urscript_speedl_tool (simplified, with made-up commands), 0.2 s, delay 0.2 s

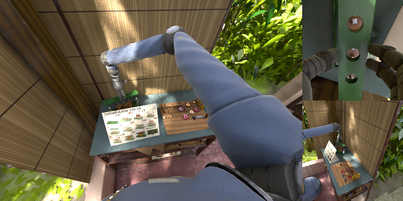R -273 637 668, 1 100 0, 48 0 -88, 48, tips 0 -35 176, 15 35 178, -15 35 178. Base. Head -13 46. Camera 870, 0 72 69, 100 0 0

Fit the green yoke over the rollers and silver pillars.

speedl(in_tool([-0.006, -0.001, 0.072, 0.00, 0.00, 0.00]), a=5)
rq_move(200)
set_thumb([0.000, 0.000, 0.000])
set_index([0.000, 0.000, 0.000])
set_middle([0.000, 0.000, 0.000])
set_base([0.000, 0.000, 0.00])
set_head([0.00, 0.00])
